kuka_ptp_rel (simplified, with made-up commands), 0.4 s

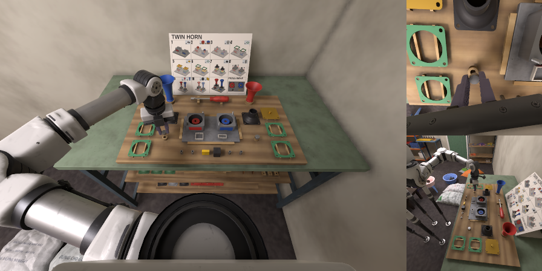R joints -80 99 90 116 82 85 130, 649 165 930, 0 0 -100, 25 -97 0, 19. Torso joints 639. Base. Head 0 52. Camera 245 0 1423, 61 0 -79, 0 -100 0

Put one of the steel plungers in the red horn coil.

PTP_REL {A1 10.31, A2 3.08, A3 -3.11, A4 -4.01, A5 -4.23, A6 2.30, A7 -6.75}
GRIP(14.8)
